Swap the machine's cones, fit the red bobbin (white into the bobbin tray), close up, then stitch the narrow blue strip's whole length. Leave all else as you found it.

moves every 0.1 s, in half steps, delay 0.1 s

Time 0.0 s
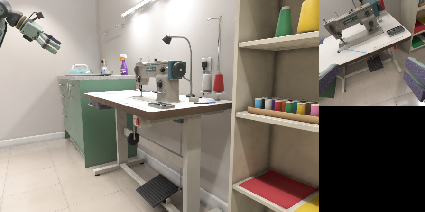C509 R389476495570556545532532411120e302520473

hold
B503502501
B511506505
B522511510
B532516515
B541522520
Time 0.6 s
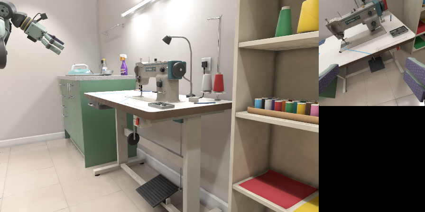C509 R392476502569556546534532411120e304520477

B548526523
B554529525
B556530527
B556530527
B555530527
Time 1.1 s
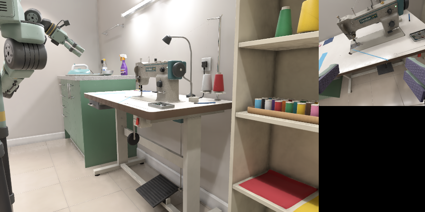C509 R401476533564556552541532415120e316520499

B552528525
B547525522
B539521518
B530516514
B519510509
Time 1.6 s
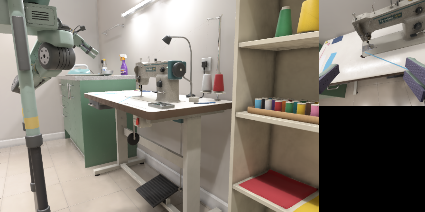C509 R407476563560556557548532418120e326520523

B508504505
hold
hold
hold
hold
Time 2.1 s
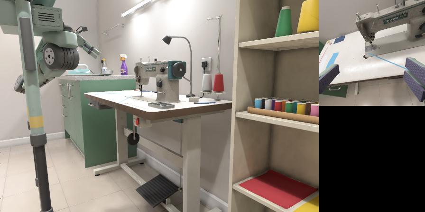C509 R408476567559556558549532419120e327520528

hold
hold
R537498475496500502460e479454496
R576496450490502502460e478414514
R571494453490502502460
R534496478496502500460
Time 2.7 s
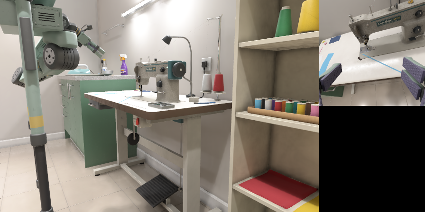C509 R418475561559559555549529418109e324511529

R507500497497502499467
hold
R500500500500500500500
hold
hold
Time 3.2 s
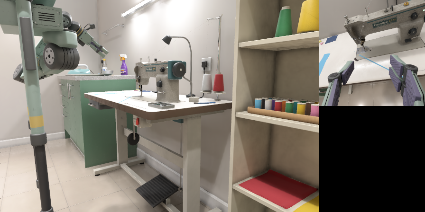C509 R420475559559560554548528417072e324506531

hold
R543492489494504501500
R588484480488506503500
R608482476486508504500
R607482474487508501500
R605480475487508501500
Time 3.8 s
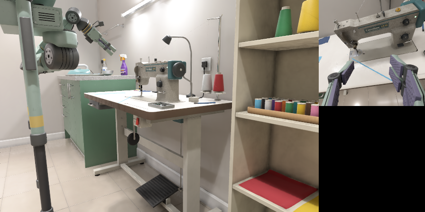C509 R435472556560565548545523414072e331491542

R602482474487506501500
R604484469487506501500
R604486464487506501500
R601488457489504500500
R595492453490502502500
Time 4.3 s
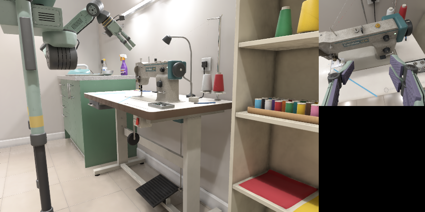C509 R463468548560571536539513409072e353467557

R592494446492502501500
R590498442494500501500e603442511
R589500438494498501500e623470520
R590500436492498501500e645490521
R589500438494498501500e644500512
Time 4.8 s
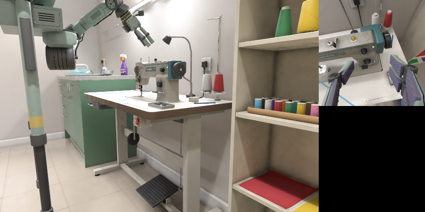C509 R488466533559575531539506408072e381450562

R589500438494498501500e637498498
R592504446494498501500e619492486
R596508459496498500500e615508483
R601512481497498499500e602516483
R602520503497498499500e579514480
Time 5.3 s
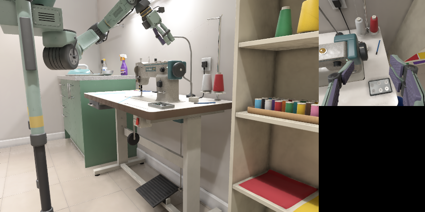C509 R513467519556578527542502409072e417450561

R601524525499498498500
R595526541500498496500
R591528551500498496500
R590530558
R590528558501498497500
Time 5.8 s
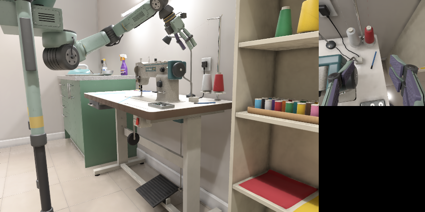C509 R540474525556578528544501410072e434454556

R584526555502498495500
R550516534
R515506515501500497500
hold
hold
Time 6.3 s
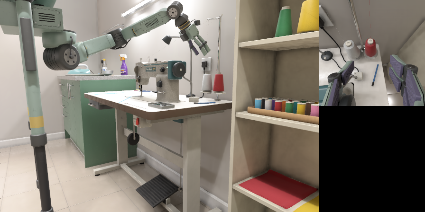C509 R557479535557577529545500411072e443458553

hold
hold
R523528516496500500500
R545558528492500501500
R557574534492498501500
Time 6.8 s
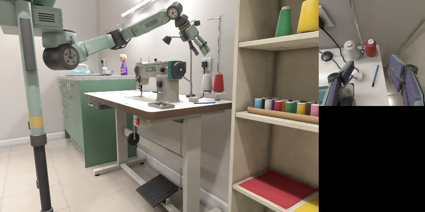C509 R558481537557577528545499411072e443459553

R558570531492498501500
R555568530492500501500
R553568531492500501500
R556570532491500500500
R553568531493500499500
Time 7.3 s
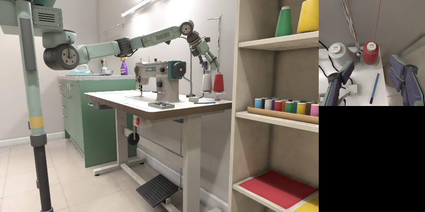C509 R573500545555580522546493412072e453471550

R546560523496500500500
R536546517497500499500
R530540513
R526536510
R515522504
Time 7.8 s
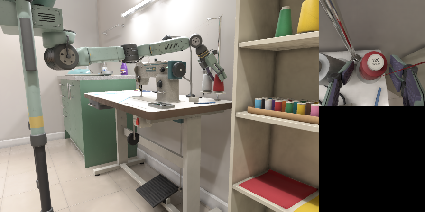C509 R584515551555582519546489412072e462479544

hold
hold
R500498500500500500470
R500500500
hold
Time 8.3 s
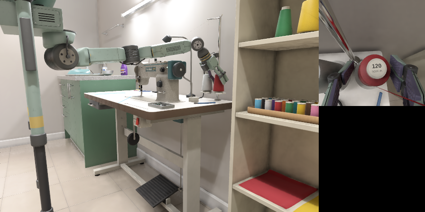C509 R586518552555581519546489412072e463481543

hold
hold
hold
hold
hold
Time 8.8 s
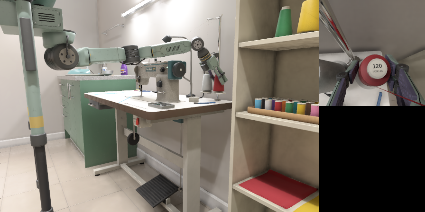C509 R586518552555581519546489412053e463481543

hold
hold
hold
hold
hold
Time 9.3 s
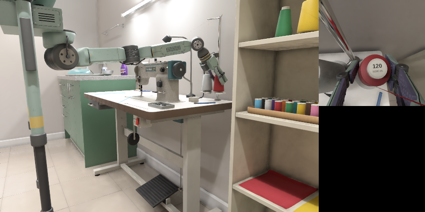C509 R586518552555581519546489412052e463481543

hold
R500464500
R500428500
R499408498
R499412498
R499414498
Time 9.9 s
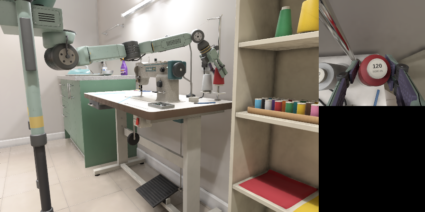C509 R586506552555581519546489412052e464475541

R492422493
R465454472500498500500
R436490450500496500500
R421516441500496500500e437508565
R417520436498496501500
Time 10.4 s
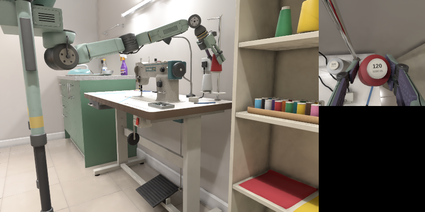C509 R579491546555581520547489413052e459466543

R416522435
R418522438499496503500
R418528440
R418534440499496503500
R419544446
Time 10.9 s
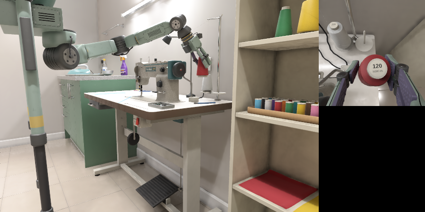C509 R557496529555581522550489414052e445467555

R421552452499496503500
R425562455498496501500
R431568459498496501500
R447574469
R462578480
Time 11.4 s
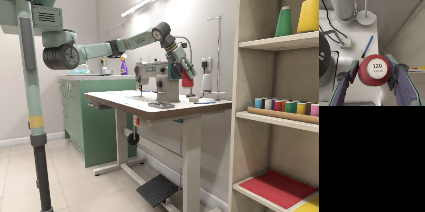C509 R536510516554581524553489416052e436471561

R482578488
R494568496
R499550498
R500532500500500500520
R500516500
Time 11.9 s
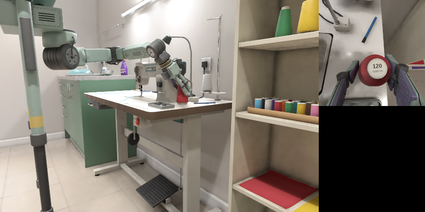C509 R531529513553581523554489416052e435480563

hold
hold
hold
hold
hold
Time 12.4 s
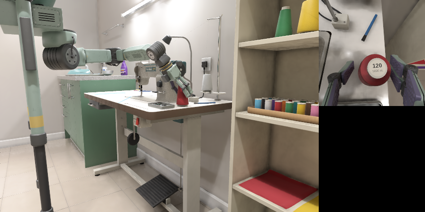C509 R531531513553581523554489416072e435481563

hold
R500456500
R500412500
R501390502
R509396505
R531408519
